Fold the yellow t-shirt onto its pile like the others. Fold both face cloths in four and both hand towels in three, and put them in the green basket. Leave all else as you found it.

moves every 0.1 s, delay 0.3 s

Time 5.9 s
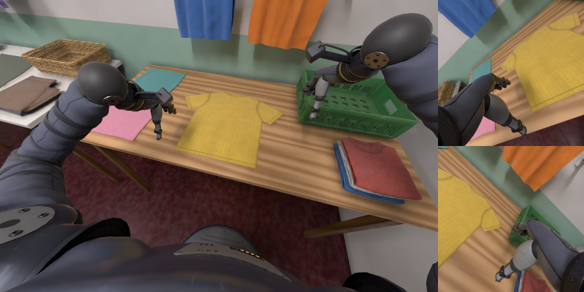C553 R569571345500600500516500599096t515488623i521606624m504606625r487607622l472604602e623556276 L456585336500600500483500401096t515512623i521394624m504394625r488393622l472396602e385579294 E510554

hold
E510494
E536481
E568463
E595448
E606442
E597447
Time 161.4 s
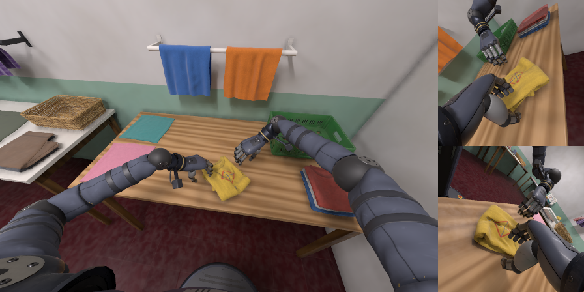C545 R530635362481598505413486453049t515515624i521579625m504579625r487579622l473582609e584575303 L481635339511599507414513451050t515485624i521420626m504421625r488420622l473418609e388597281 E508545

R490507504503497502500t500501500i499500500m500499500r500496500l500497500 L507507505502498501500t500495500i500505500m500505500r500505500l500504500
R489508504504498502500t500504500i500497500m500498500 L507508506502497501500t500496500i500503500m500502500
R490509503503498501500t499500500i500499500m500498500l500497500 L507508505502497501500t500500501m500501500r500502500
R491510502503497501500t500502500m500499500r500498500 L507509504502497501500t500499500i500501500m500501500r500503500l500503500
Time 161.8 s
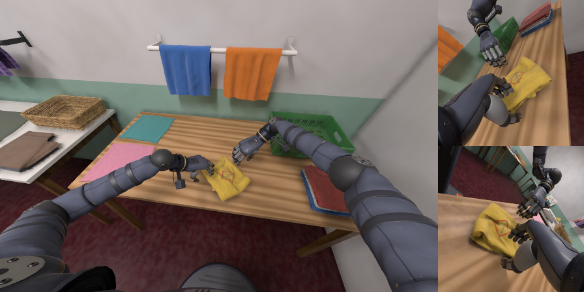C545 R526637363479598507415486450043t515519624i521577625m504578625r487578622l472580609e580576304 L483637341510599509415513449044t515482624i521424625m504422625r488423622l473422609e391599282 E508545

R491510502503498501500t500507499i500496500m500498500r500498500l500498500 L507510504502497501500t500494499i500504499m500502500r500503500l500503500
R491510502502499501500t500499500i500499500m500499500r500498500 L507510504502498500500t500497500i500504500m500505500
R493511502502499501500t500505500i500497500m500498500 L506511503t500497500i500502500m500501500
R493512501t500498500i500499500 L505512502t500492499i500504500m500502500
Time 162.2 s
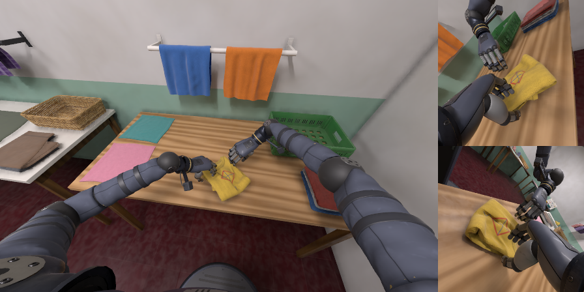C545 R522641365477597511417486446041t515520624i521576625m504576625r487575622l472576609e575579304 L486641343508599512417513446039t515480624i521426625m504425625r488427622l473425609e395603283 E508545

R495513501t500503500i500498500 L504513502t500499500i500501500
R497513500t500498500i500499500m500499500 L502513501t500502500m500502500
R500512500i500501500m500499500 L501512500i500498500
R500510500i500501500 L500509500
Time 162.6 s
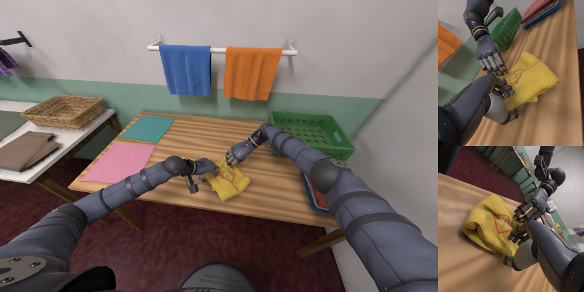C545 R519646365475596513418486445035t515523624i521572625m504574625r487573622l472576609e569581305 L488646345508599513418514445028t515473624i521431625m504428625r488429622l473427609e398606282 E508545

R500506500 L500506500
hold
hold
hold
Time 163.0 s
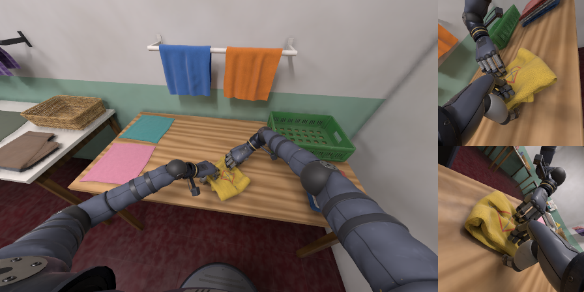C545 R518651366475596513418486445036t515522624i521573625m504573625r487573622l472576609e565583305 L489651345508599513418514445031t515476624i521430625m504429625r488429622l473427609e398607281 E508545

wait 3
R500501500 L500501500
R500502500 L500502500i500499501
Lm500501500
R500501500
R499502500i500499500 L500502500
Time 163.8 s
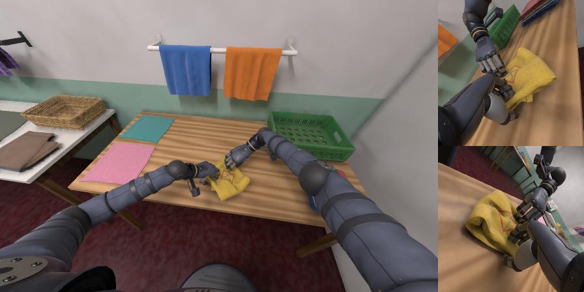C545 R518651366476596513417487445036t515522624i521573625m504573625r487573622l472576609e565583305 L489651345508599513418514445032t515476624i521430625m504429625r488429622l473427609e398607281 E508545

Rt500502500i500498500m500498500r500497500l500497500 Lt500498500i500502500m500503500r500503500l500502500
Ri500499500m500499500r500495500l500494500 Lt500497500i500503499m500501500r500507500l500507500
Rt501508499i500496500m500498500r500495500 Lt500499500i500502500m500501500r500502500l500501500
Rt500499500i500499500m501500500r500498500l500498500 Lt500497500i500503500m500501500r500505500l500506500
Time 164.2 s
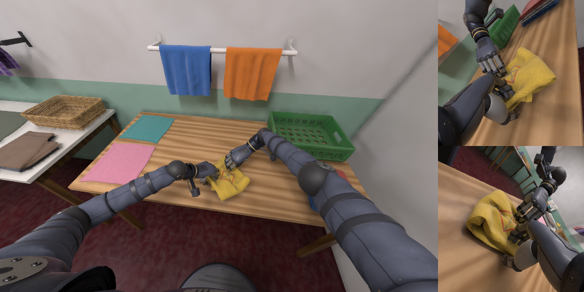C545 R518652366475596513418486445036t515522624i521572625m504573625r487573622l472576609e564583305 L489651345509599513418515445031t515476624i521430626m504429625r488429622l473427609e398607281 E508545

Rt500506499i500496499m500498499r500497500l500497500 L500503500t501490498i500507499m500503499l500504500
R500501501t501512497i500492498m500495499r500497500 Lt500499500i500502500m500501500r500501500l500502500
R500502501t501518496i500490498m500494499 Li500499500m500501501r500497500l500497500
Rt501512497r500498500l500498500 Lt499505501m500501501l500496500
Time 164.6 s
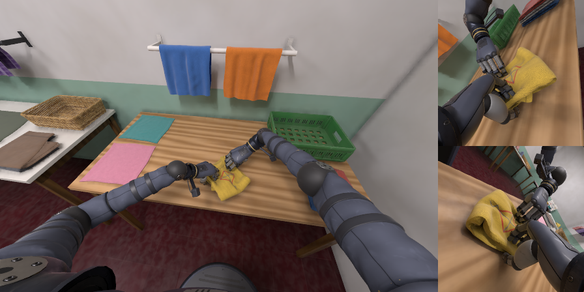C545 R518652366475596513418486445031t515525624i521571625m504571625r487568622l472570609e564583305 L489651345509599513418515445026t515473624i521432626m504431625r488434622l473432609e398608281 E508545

Rt500503500i500496500m500497500r500497500l500497500
R500502500t499496502i500499501r500497500l500496500
Rt499494502r500497500l500496500
R500502501r500497500l500497500 Lm500502499
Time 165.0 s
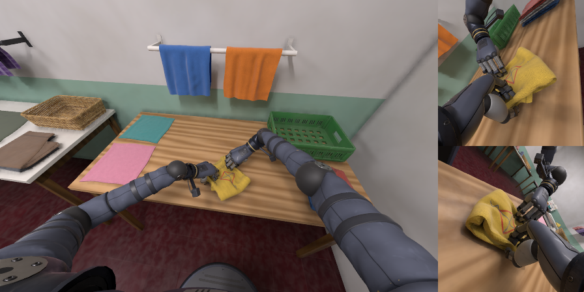C545 R518652366475596513418486445009t516540621i521563624m504565624r487563622l472566609e563583305 L489652345509599514418515445026t515473624i521433625m504432626r488433622l473430609e399608281 E508545

R500503501t500496501l500498500
Rt500497501i500501500m500500501r500498500
Rt500497501 L500503501t500498500i500502500m500503500r500503500l500503500
Rr500501500l500501500 Lt500497500m500501500r500505500l500506500
Rt500497501i500501501m500501500r500504500l500503500 Lt500499500m500501500r500502500l500502500
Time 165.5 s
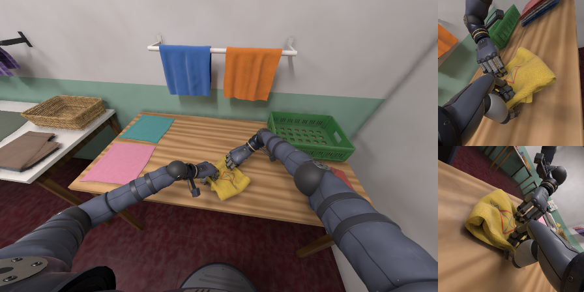C545 R518653366475596513418486445014t515534623i521562625m504564624r487560622l472562609e562583305 L489652345509599514418515445026t515474624i521433625m504433625r488433622l473430609e399608282 E508545

Rt500496501i500502501r500506500l500505500 L499503500t500496499i500503499m500502499r500504500l500504500
Rl500505500 Lt500499500i500502500m500501500r500499500l500499500
Lt500496499i500502499r500503500l500503500
Ri500503501 Lt501490497i500506498m500503499
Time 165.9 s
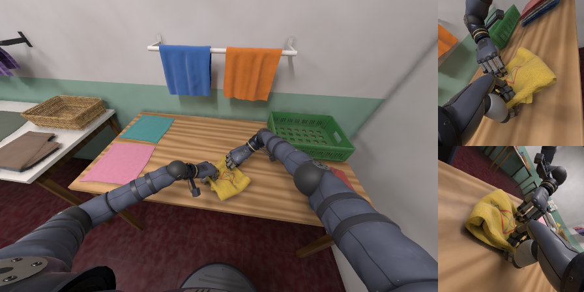C545 R518653366475596513418486445018t515531624i521563625m504564625r487562622l472564609e562583305 L489652345509599514418515445022t515472624i521434625m504434625r488436622l472434609e399608282 E508545

Lt502483494i500510497m500505498
Rt500503500i500500501m500498500r500497500l500498500
Rt500505499i500499500m500499500r500494500l500494500 L499503500t501491497
Rt500502500r500498500l501498500 L499504500i499507499m500502500r500501500l500501500
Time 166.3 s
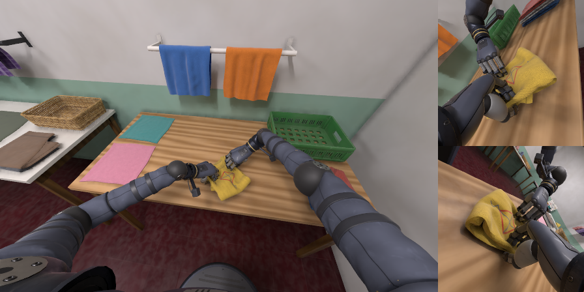C545 R518652366475596513418486445021t515528624i521564625m504565625r487566622l472568609e562583305 L489652345509599514418515445013t516464622i521437624m504435624r488438622l472437609e398608282 E508545

Rt500504499i500498499m500499500r500496500l501495500
Rt501510497i500494498m500497499 Lt500494498i500508498m500503500r500502500l500502500
Rt502517494i500491497m500496498 Lt501493498i500509498m501504500r500502500
Rt501515494i500490497m500496498 Lr500502500
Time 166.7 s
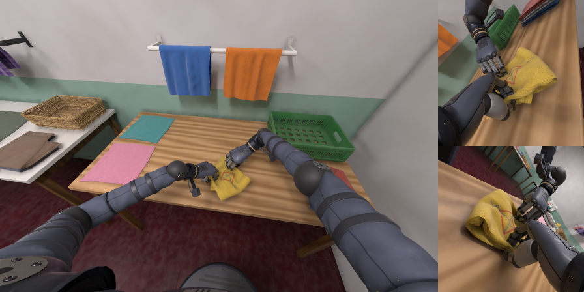C544 R518652366475596513418486445017t515532624i521563625m504564625r487562622l472564609e562583305 L489652345509599514418515445004t516457620i521439624m504438624r488439622l472438609e399608282 E508545

Rt501510496i500491498r500499500 Lt501492497m500504499r500502500l500502500
R501503501m500498500 Lt501491497i499510497m500504499r500503499l500502500
L499504500m500504499l500502500
Rt501508497i500491497m500497499r500499500l500499500 Lm500504499
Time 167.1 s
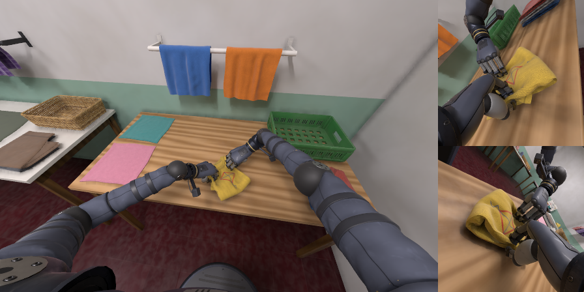C544 R518652366475596513418486445003t516543621i521561625m504561624r487559622l473561609e562583305 L489652346509599514418515445002t516457621i521439625m504439624r488442622l472440609e399608282 E508545

Rt501509497i500490497m500497499r500498500l500498500 Li500511497m500504499r500502500l500501500
Lt501490496
Rm500497499 Lm500505498l500501500
Ri499490497l500499500 Lr500502500
R501504501m500496499 Lt501489496i500511496l500501500
Rr500499500
Rt501510496
Lm501505499
Ri500489497 L500501501500500500500l500501500
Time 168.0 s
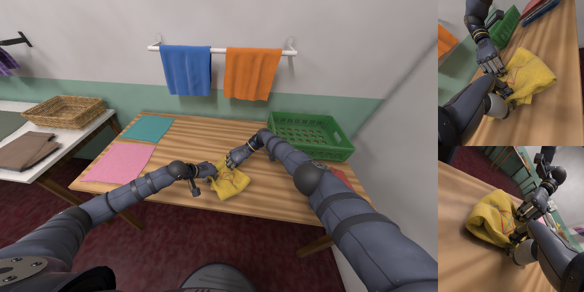C544 R518652366475596513418486445002t516543621i521560625m504560624r487557622l473558609e561583305 L489652346509599514418515445001t516457622i521440625m504441624r488445622l472443609e399608282 E508545

Rl500499500 L498501500501500498500t500494497i499508497m500502499r500498500l500498500
Rr500499500 L496502498503500497500t499507501i499498499m500494500r500491500l499492501
Rt501511496m500496499 L496502498t499518502i500490500m500489500r500486500l499485500
Lt499520502i500489500m500489500r500490499l500487500
Rr500498499 L500501501500500500500i500490500m500491500r500491499
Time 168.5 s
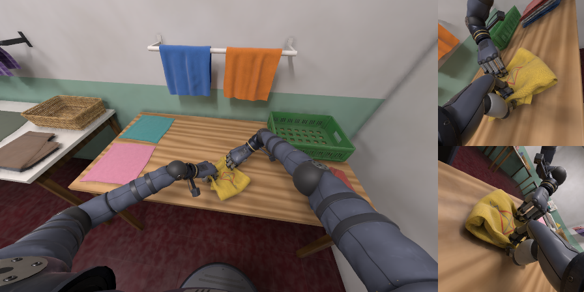C545 R517652366475596513418486445002t516543621i521560625m504559624r487556622l473557609e561583305 L489651345511598515418518445002t516457622i521440625m504440625r488443622l472443609e397608280 E508545

Ri499489496m500495498l500499500 Lt500507501i500493500m500494500r500495500l501495500
Rt501512495 Lt500502501m500496501
Rr500499500
hold
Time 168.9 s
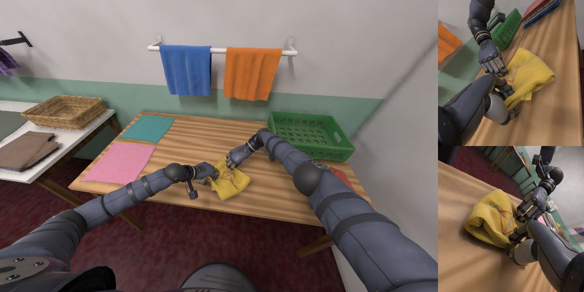C545 R518652366475596513418486445002t516542622i521560625m504559625r487555622l473557609e562583305 L488652345512598517418519446034t515477624i521428625m504428625r488430621l472428610e397608279 E508545

L501501502i500500501
Li500501501m500501501
Lm500501500
Li500502500m500501500
Lm500501500
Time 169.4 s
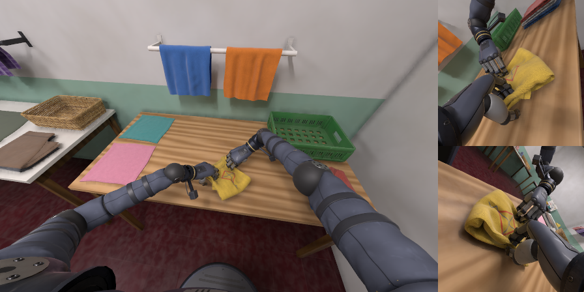C544 R518652366475596513418486445002t516542622i521560625m503559625r487554622l473556609e562583305 L488652345512598517418519446037t515478625i521426626m504426625r488428622l472426610e397608279 E508545

Lm500501500
hold
Li500501500m500501500
Li500502500
Li500502499
Lm500501499
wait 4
L499501500i501500500
Lm499500501
L500501501
hold
hold
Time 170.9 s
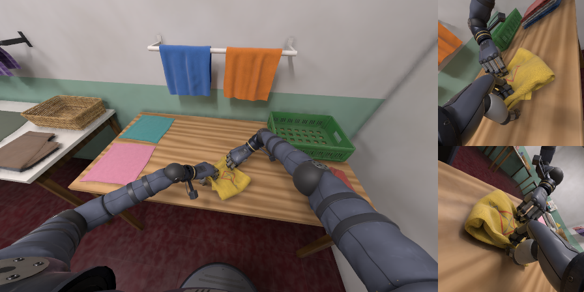C544 R518652366475596513418486445002t516542622i521560625m503559625r487554622l473556609e562583305 L488652345512598517418520446034t515478625i522429625m504429625r488428622l472426610e397608279 E508545

hold
L500502501502500497500i499500501m501500500
L500502500504500494500
L500503500504501494500m501499500
L501504501503501494500
L501504501502500496500
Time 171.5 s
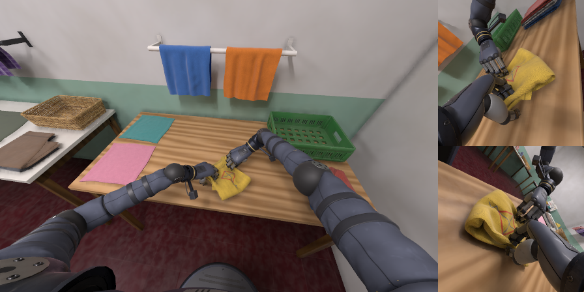C544 R518652366475596513418486445002t516542622i521560625m503559625r487554622l473556609e562583305 L488651345515597519419523446034t515478625i521429626m504429626r488428622l472426610e396608278 E508545

hold
hold
hold
Lt501500500
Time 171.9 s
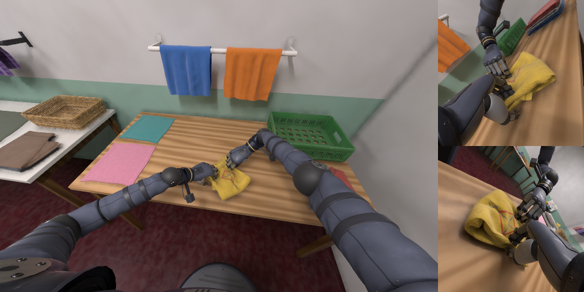C544 R518652366475596513418486445002t516542622i521559625m503559625r487554622l473556609e562583305 L489651345522595523420531448034t514478624i521429626m504428626r488428622l472426610e394608276 E508545

hold
L501504501
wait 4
Li500500499
Lt502500500
hold
hold
L502504502t501499500m500501500r500506500l500506500
L503505502t501494499i500503500m500502499
L503505502t501487498i500506499m500504499
L503505502t501488498
L504504503t501487497i500507498m500505499r500502500l500502499
L503503502t500493498i500506499r500503500l500503499
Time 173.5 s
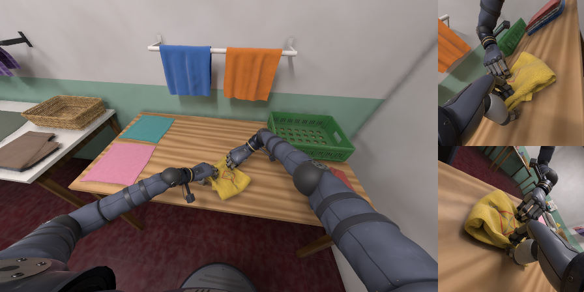C544 R518652366475596513418486445002t516542622i521560625m503559625r487554622l473556609e562583305 L489652346521595523420531448029t515474623i521430625m504430625r488433622l472431610e395608276 E508545

L502503502t501492498i500507499m500504500r500503500l500503500
L502503502t501493498i500506499m500504500r500503500l500503500
L503504502i500506499
L502505502t500493498i500507499m500504499r500503500l500503500
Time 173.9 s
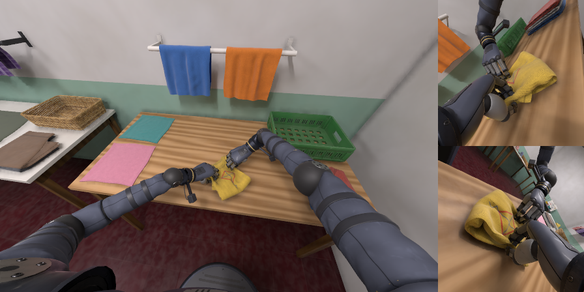C544 R518652366475596513418486445002t516542622i521560625m503559625r487554622l473556609e562583305 L490653346522595523421531448010t516461621i521437624m504435624r488436622l472434609e396609276 E508545

hold
R501504501 Lm500503500r500502500l500503500
Lt500492497i499507498m500504499r500502500
Lr500502500l500502500
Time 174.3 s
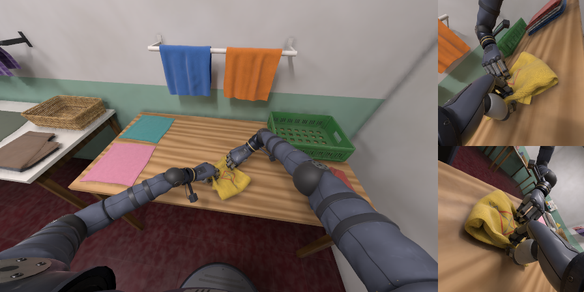C544 R518652366475596513418486445002t516542622i521560625m503559625r487554622l473556609e562583305 L491653347522594524421532448004t516459621i521440624m504439624r488440622l472438609e397609277 E508545

Lm500504499r500502500
Lt501491497i500507498
Ll501501500
Li500508498r500501500
Lt501490497m500504499l500501500
L500505500r500502500l500501500
R501502501 L500503500i500508497m500505499l500501500
R501500501 L500501500t501489496i500509497l500502500
R502497501499500500500 L499498500499500501500r500502500
R502493501 L499495500m500505498
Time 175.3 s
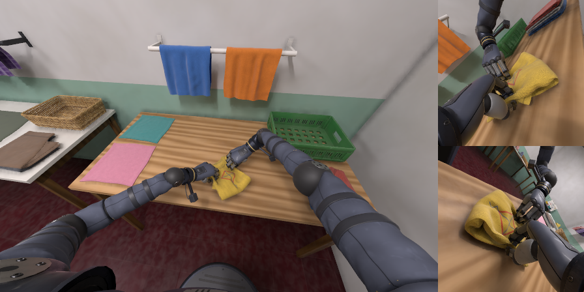C544 R518652366475596513418486445002t516542622i521560625m503559625r487554622l473556609e562583305 L491652347523594524421532448003t516458622i521440625m504440624r488443622l472441609e397609277 E508545

R501491501500500501500 L499492499i499510497
R501490501500500501500 L499491499
R501490500 L499490500500500501500m501505498l500501500
R501491500 L499490500t501488496
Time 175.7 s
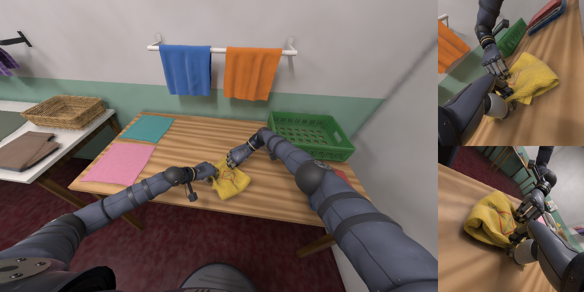C545 R518650366475596512418486445002t516543622i521559625m503559625r487554622l473556609e565582305 L491650346522595523421531448002t517458622i521440625m504441625r487445622l472443609e396609277 E508545

R501491501499500501500 L499490499t501488495r500501499
R501491501 L499491499m500505498
R500493500 L499493499499500500500i500511496r500501500
R500495500 L499496499
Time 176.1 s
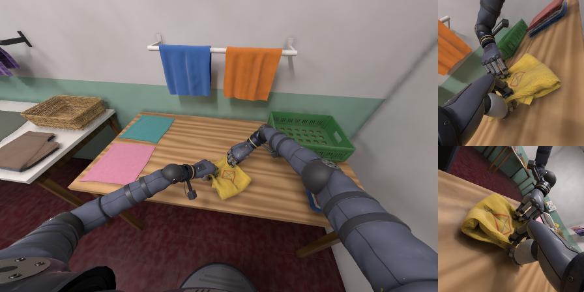C545 R519646366474596512418485445002t516543622i521559625m503559625r487554622l473556609e567581305 L490646346521595523420530448001t516458622i520441625m504442625r487445622l472444609e395607277 E508545

R501498500500500501500 L500498500
hold
hold
hold
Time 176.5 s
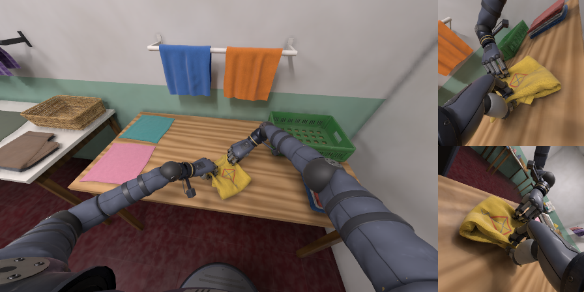C545 R519643366474596511418484445001t516543622i521559625m503559625r487554622l473556609e568580305 L490644346521595522420530447001t517458622i521441625m504442625r487446622l472444609e395606278 E508545

hold
hold
L500499499
hold
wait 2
